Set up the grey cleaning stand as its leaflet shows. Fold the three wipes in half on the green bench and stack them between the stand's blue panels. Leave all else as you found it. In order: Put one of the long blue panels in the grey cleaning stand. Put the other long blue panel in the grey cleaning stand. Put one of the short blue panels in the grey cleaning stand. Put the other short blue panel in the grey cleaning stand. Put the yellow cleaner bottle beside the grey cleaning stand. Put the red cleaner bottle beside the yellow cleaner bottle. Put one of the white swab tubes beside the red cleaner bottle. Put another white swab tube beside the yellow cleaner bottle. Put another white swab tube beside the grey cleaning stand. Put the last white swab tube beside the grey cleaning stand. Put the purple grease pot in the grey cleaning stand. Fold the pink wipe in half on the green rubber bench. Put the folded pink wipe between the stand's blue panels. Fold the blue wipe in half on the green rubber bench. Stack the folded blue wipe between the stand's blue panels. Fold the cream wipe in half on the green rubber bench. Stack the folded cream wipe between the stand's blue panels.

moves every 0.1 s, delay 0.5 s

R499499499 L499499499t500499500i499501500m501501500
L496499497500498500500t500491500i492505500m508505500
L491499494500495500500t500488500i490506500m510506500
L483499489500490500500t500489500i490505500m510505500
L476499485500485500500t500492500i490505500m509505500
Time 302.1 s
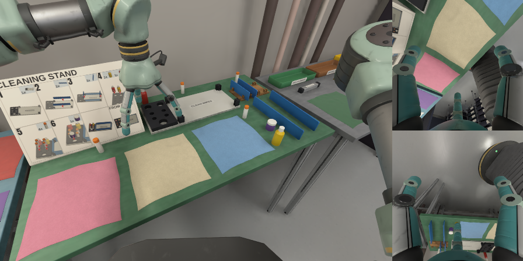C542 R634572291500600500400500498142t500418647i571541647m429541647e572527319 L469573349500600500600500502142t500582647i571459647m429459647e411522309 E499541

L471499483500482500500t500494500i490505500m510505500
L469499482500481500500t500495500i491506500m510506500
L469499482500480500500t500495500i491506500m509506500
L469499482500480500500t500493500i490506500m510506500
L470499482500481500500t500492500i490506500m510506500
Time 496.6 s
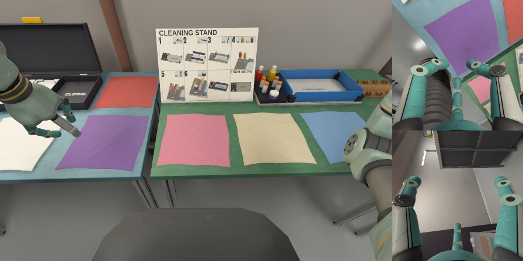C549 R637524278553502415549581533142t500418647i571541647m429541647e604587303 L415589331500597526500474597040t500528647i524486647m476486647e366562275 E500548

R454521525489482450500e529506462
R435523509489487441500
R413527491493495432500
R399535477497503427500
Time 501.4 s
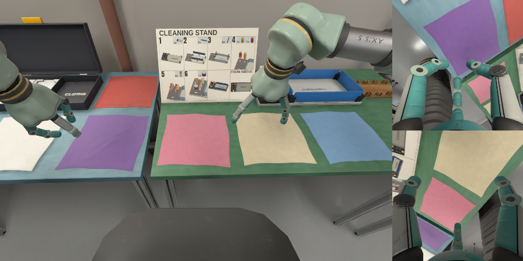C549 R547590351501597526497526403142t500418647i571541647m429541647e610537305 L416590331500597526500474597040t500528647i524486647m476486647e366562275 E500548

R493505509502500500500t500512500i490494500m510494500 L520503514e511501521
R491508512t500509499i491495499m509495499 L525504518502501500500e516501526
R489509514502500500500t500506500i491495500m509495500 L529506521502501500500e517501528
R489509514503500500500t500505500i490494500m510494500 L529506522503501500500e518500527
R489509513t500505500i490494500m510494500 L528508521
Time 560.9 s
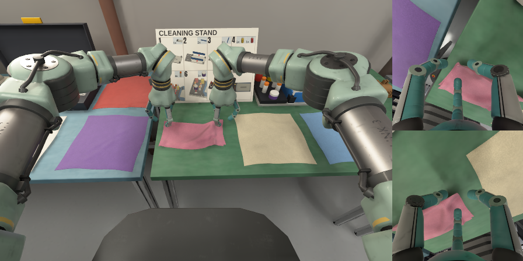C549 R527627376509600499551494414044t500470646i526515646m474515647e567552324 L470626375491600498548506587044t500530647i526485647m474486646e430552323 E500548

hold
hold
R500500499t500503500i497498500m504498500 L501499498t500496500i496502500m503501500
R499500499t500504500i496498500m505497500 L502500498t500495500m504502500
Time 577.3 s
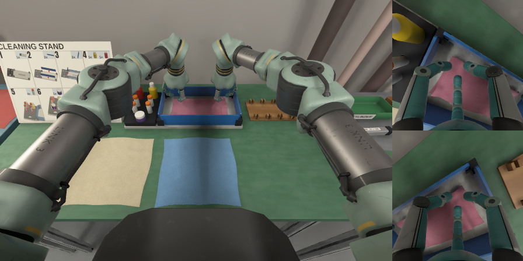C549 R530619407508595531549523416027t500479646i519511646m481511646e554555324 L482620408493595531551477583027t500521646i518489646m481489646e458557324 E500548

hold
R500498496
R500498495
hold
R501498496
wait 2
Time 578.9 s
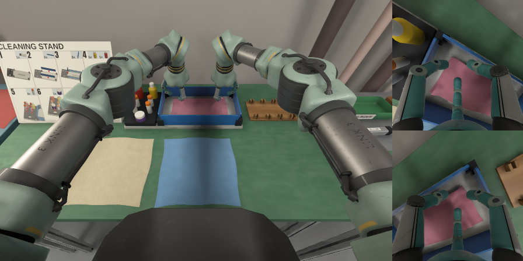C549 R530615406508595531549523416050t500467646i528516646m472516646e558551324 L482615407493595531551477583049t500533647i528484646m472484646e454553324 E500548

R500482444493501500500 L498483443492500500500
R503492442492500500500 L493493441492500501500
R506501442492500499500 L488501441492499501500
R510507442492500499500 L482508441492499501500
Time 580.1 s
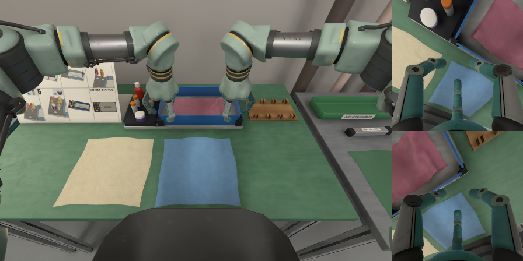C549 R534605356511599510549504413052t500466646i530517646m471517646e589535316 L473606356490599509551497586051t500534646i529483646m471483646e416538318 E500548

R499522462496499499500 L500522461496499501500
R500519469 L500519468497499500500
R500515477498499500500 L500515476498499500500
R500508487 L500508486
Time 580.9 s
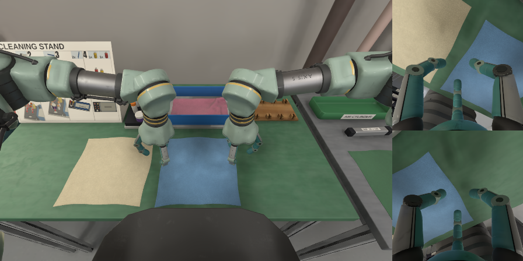C549 R535619329513599501550495414052t500466646i530517646m471517646e594544315 L472619328488599500549506587051t500534646i529483646m471483646e411547318 E500548

hold
hold
R499499501 L500499500
hold
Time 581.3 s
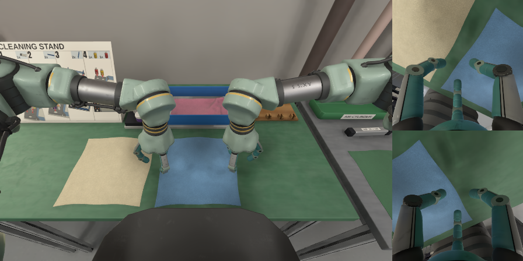C549 R535620327512599500551494414052t500466646i530517646m471517646e594545316 L472620326488599500548506587051t500534646i529483646m471483646e411548318 E500548

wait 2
R501504499 L500503499
R501509500 L501508500
R501515500 L501515501
R501517500 L502518502
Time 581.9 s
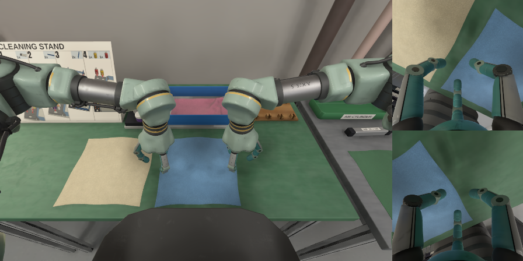C549 R534621327512599500551494414052t500466646i530517646m471517646e594545316 L472621326488599500548506587051t500534646i529483646m471483646e411548318 E500548

R501516500 L501517501
R501513500 L501513500
R500509499 L500510499
R500507498 L500507499
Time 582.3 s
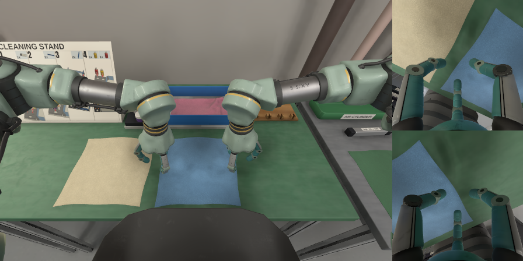C549 R535623327512599500551494414052t500466646i530517646m471517646e594547316 L472622326488599500548506587051t500534646i529483646m471483646e411550318 E500548

R500504499 L500504499
hold
Rm500500501 Lm499500500
hold
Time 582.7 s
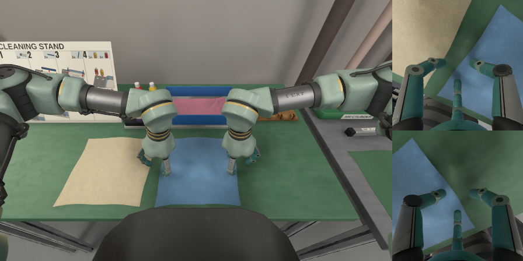C549 R535629328513599500550494414052t500466646i530517646m471517646e594550316 L472629327488599500548506587051t500534646i529483646m471483646e412554318 E500548

hold
R500501499t500504500i496498500m503498500 L500501499t500496500i497502500m503502500
R499502499 L501501499
R498502499t500504500i496498500m503497500 L502502498t500496500i497502500
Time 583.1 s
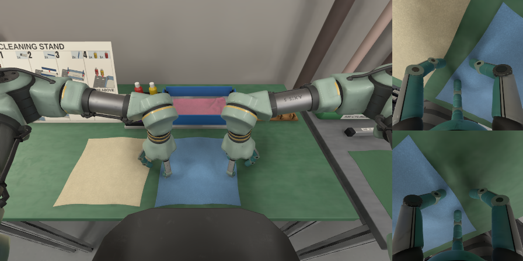C549 R535630328512599500551494414052t500466646i530517646m471517646e594551316 L472630327488599500548506587051t500534646i529483646m471483646e412554319 E500548

Rt500504500i496498500m503497500 Lt500495500i497502500m503503500
R499502500t500504500i496498500 L502503498i497502500m503503500
R499502500t500504500i496498500m498499500 Lt500495500i497502500m503504500
R498503499t500505500i496498500 L502503498t500501500i497502500m503504500
R498503499t500505500i496498500 L502503498t500501500i497502500m503504500
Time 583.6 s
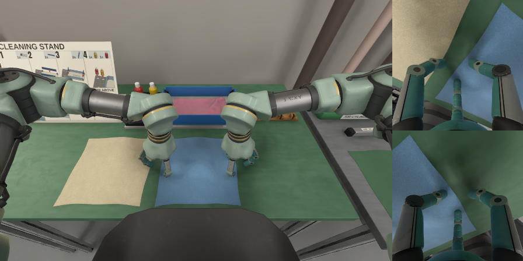C548 R534630328512599500551494414046t500470646i526515646m473517646e594551317 L473630327488599500548505587047t500531646i526485646m473483646e412555319 E500548

Rt500505500i496498500 L502503497i497502500m503504500
R498503498t500505500i496497500m497498501 L502503498i497502500m503505500
R498503497t500505500i496497500 L502503498i497502500
R497503497t500506500i496497500 L503503499i497502500m503505500
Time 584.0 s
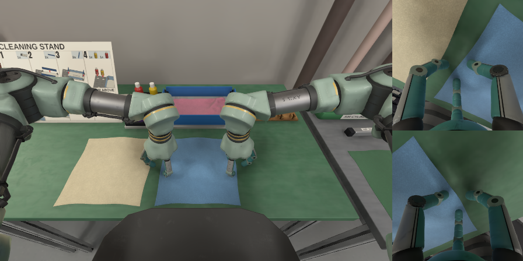C548 R534630328512599501551494414041t500473647i522513646m473519646e593552317 L473630328488599501548505587041t500529647i523487646m475483646e413555319 E500548

Rt500506500i496498500 Li497502500
R498503497t500506500i496498500 L503503499i497502501m503505500
R498503497t500506500i496498500 Li497502501m503506500
Rt500507499i496497500 L503503499i496502500
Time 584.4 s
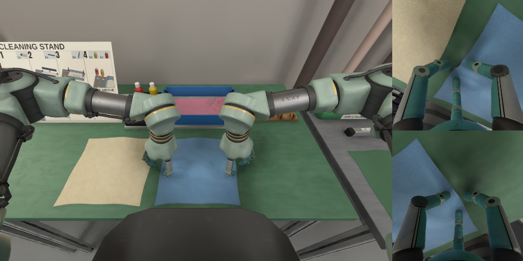C548 R533630329512599501551495414035t500477647i517510646m474519646e593552317 L474630327488599500548506587036t500529646i520489646m478484647e413555319 E500548

R498503497t500507499i496497500 Li495503500m503506500
Rt500507499i496497500 Li495503500m503506500
R499503497i495498500 L502503499i495502500m503506500
Rt500506500i495498500 Li495503500
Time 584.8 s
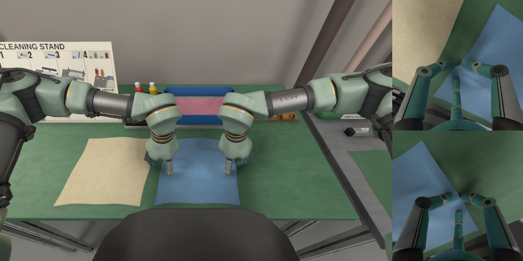C548 R533630329512599501551495414028t500481647i513507647m474519646e592552318 L475630327488599500548506587032t500528646i516491647m481484647e414555320 E500548

Rt500506500i495497500 Li495503500m503507500
Rt500506499i495497499 Li495503500m503507500
Rt500507499i494497499 Li494503500m503507500
Rt500508499i495497499 Li494503500m504507500
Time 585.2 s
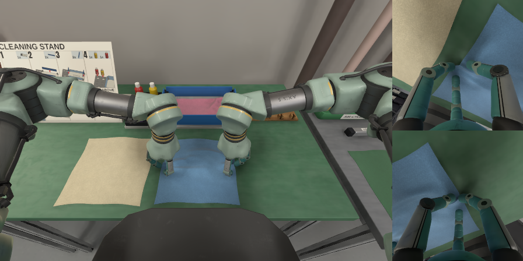C548 R532630329512599501551495414020t500487647i508504647m475518646e591552318 L475630327488599500548506587026t500528646i511494647m484486647e415555320 E500548

Li495503499m504506499
Rt500506497i495496497m502497500 Li496502499m504506499
Rt500512493i486491491m511492497 Lm505506499
Rt500518489i479487484m519487492
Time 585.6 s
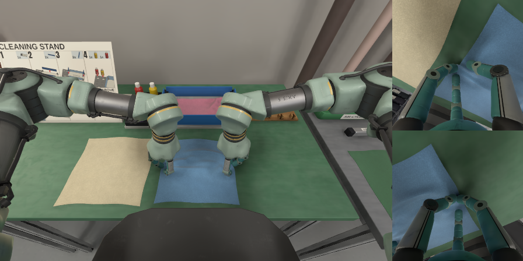C548 R532630329512599501551495414014t500491648i504503648m474518646e591552318 L475630327488599500548506587018t500528646i505497648m486488647e415555320 E500548

Rt500520488i478485482m520487491
Rm513492494 Lm505506499
Rm506497498 Lm505506499
hold
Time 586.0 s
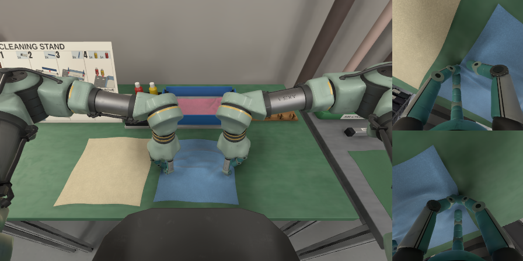C548 R532630328512599501551495414012t500493648i502504648m474516646e591552318 L475630327488599500548506587013t500528646i501500647m489490647e415555320 E500548

Lm506507499
Rt500519489i480481482m508496496
Rt500527481i471476468m518490488 Lm506507498
R501501498t500530478i468475464m521489485 L498503502m507507498
R501500498i469474463m521489485 L498503502m507508498
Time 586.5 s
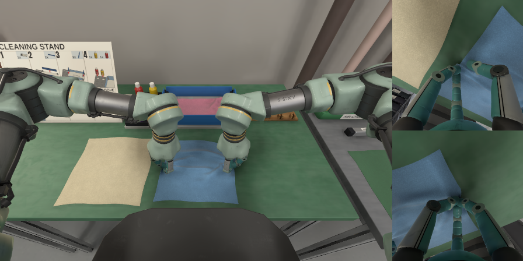C548 R532630329512599501551495414000t500496646i498506646m487507641e591552318 L476630327488599499548506587012t500529646i501500647m491492649e415555320 E500548

Rt500529478 L498502502
Rt500526480i473472465 Lt500497499i495501497m507508495
Rt500519485i484473475m518502492 Lt500486495i483508488m520515485
Rt500516488i488474479m515506496 Lt500476490i471514475m531521472
Rt500517486i487473477m518504493 Lt500473486i468514467m536523463
Ri487473476m519504490 Li480508478m527520470
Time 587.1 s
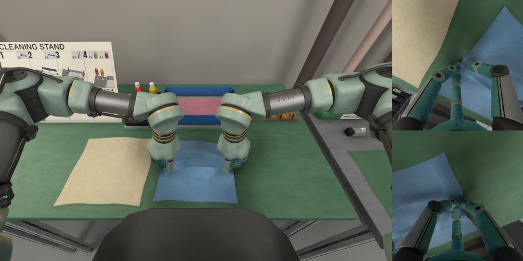C548 R532631328512599501551494414004t500504643i488509642m489497637e591552318 L476630327488599499549507587012t500530647i502501647m492492650e415555320 E500548

Rt500515487m520504489 L500498498500500500500t500488494i496498499m514514484
Lt500494498i506492514m504509497
L500499499t500494497m504509497
Lt500490496i504492510m505509494
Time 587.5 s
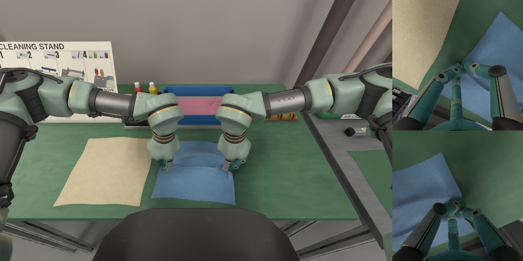C549 R532631328512599500551494414015t500511640i481508638m491491637e591552317 L475631327488599499548506587014t500515641i482514631m508500640e415555319 E500548

Lt500489495i502492506m505510491
Rm520504489 Lm506511490
Lt500489494
hold
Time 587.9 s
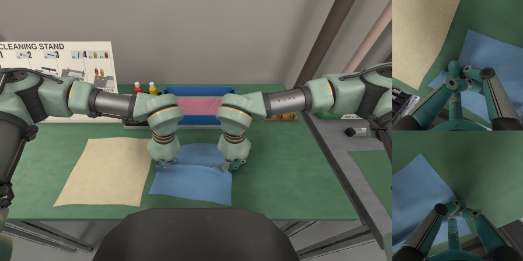C549 R532631328512599500551494414015t500512640i480508638m491490636e591552318 L475630327488599499548506587025t500502637i472522618m523507628e415555319 E500548

hold
hold
Ri488473477
hold
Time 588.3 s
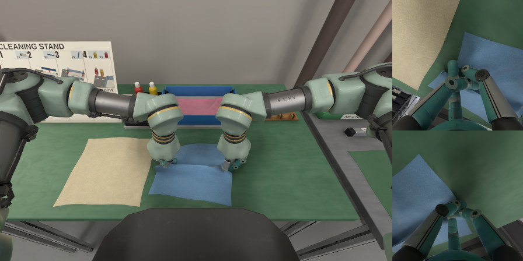C549 R532631328512599500551494414016t500513639i480508637m491490637e591552317 L475631327488599499548506587025t500498637i473522620m524505630e415555319 E500548

hold
hold
hold
Li502493506
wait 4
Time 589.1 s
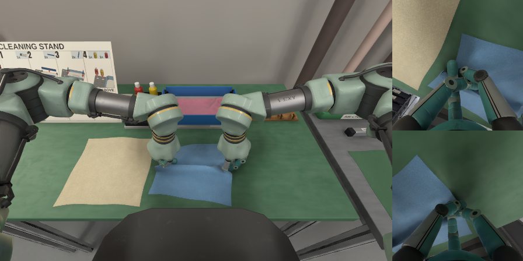C549 R532631328512599500551494414016t500513640i480508637m491490637e591552317 L475631327488599499548506587026t500496638i473522620m525505630e415555319 E500548

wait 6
R500494499t500512489i487477478m517501490 L500494499i504495507m505508491
R500489499t500499497i498484489m509505496 L500489499t500501500i518488517m493501502
R501485499t500478505i523496504m493514505 L499485499t500522507i541474526m468486514
R501484499t500457507i547509510m480522509 L498484498t500535508i554466526m452480517
R502485498t500459508i541511511m479524510 L498484499t500532506i543470519m455483513
R502485498t500474504i534510507m486518506 L498484499m471487505
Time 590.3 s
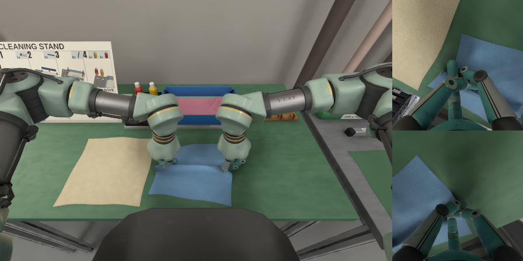C549 R532630327512599500551494414017t500513639i479508637m491489637e591552317 L475630327488599499548506587026t500496638i473521620m525504629e415555319 E500548

R502485499t500490501m495511502 L498485499t500509502i515488503m485495502
R502486499t500496500 L498486499t500503500m493499500
R502490499t500499498m500503500 L498490499t500500499m497501500
R502494499t500499499 L498495499t500499499
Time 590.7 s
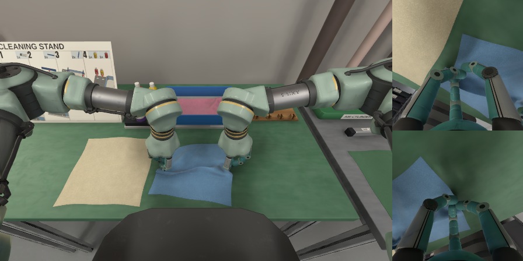C549 R532625328512599500551494414028t500476646i513512645m476506645e592548317 L475625327488599500548506587025t500527646i514495644m485487645e414551319 E500548

R502497499 L497498499
R502499499
R502499499 L498499499
R502499499 L498499499
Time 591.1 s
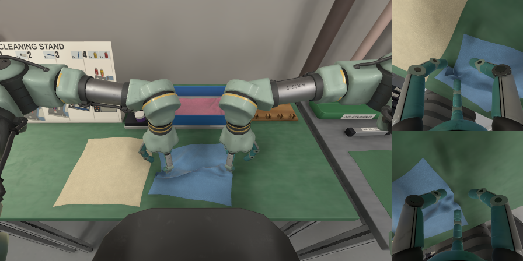C549 R533621327512599500551494414051t500466647i529517647m471517647e593545316 L474621327488599500548506587051t500535647i528484647m471483647e413548319 E500548

R502499499 L498499499
R502499499 L498499499
R502499499 L498499499
R502499499 L498499499
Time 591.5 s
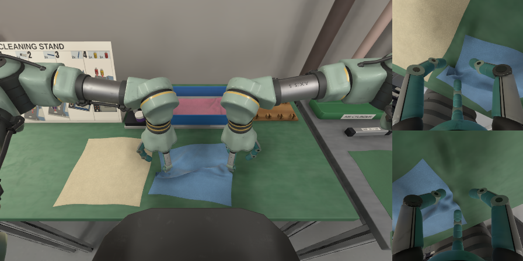C549 R534621327512599500551494414052t500466647i529517647m471517647e594545316 L473621327488599499548506587052t500534647i529483647m471483647e412548318 E500548

hold
hold
hold
hold
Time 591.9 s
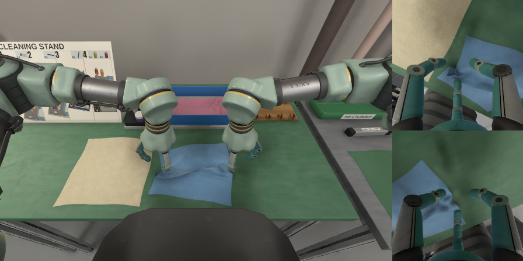C549 R535621327512599500551494414052t500466647i529517647m471517647e594545316 L473621327488599499548506587052t500534647i529483647m471483647e412548318 E500548

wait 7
R499499497500501500500t500492500i507504500m492504500 L499499496501503500500t500497499i497502499m503502499
R498499494500502501500t500483500i515509500m485508500 L498499492501506500500t500494499i492505498m508505498
R496499491500503501500t500484500i515509500m485508500 L497499488500510500500t500498499i497502499m502502499
R495498489500504501500 L496498486500512499500t500501501i502499501m499499501
R494499489500505501500 L496499486500514499500i504498501
R495499490500505501500 L496499486500515499500
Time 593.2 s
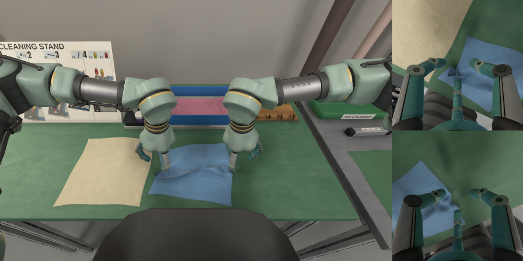C549 R535621327512599500550494414055t500464647i531517647m470518647e594545315 L472621327488599500549506587051t500533646i529483647m471483647e411548318 E500548

R496500493500505501500 L497500488500515500500
R498500496500504500500 L498500490500515500500m499500500
R499503498 L499500492500514499500
R500505499 L499501495499513499500
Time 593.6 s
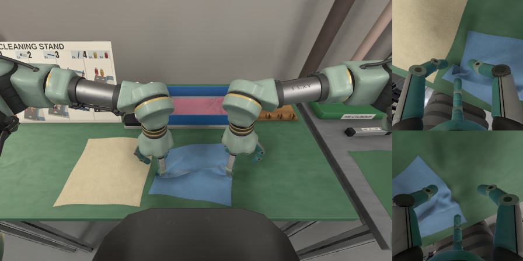C549 R533621324511599500546495412087t500449647i545526647m455525647e594546316 L471621323489599502561505579047t500532647i527485646m473484646e409547317 E500548

R500508498 L499503497500509499500
R500510499 L500506498
R500511499 L500509498500501500500
R500511499 L500512498
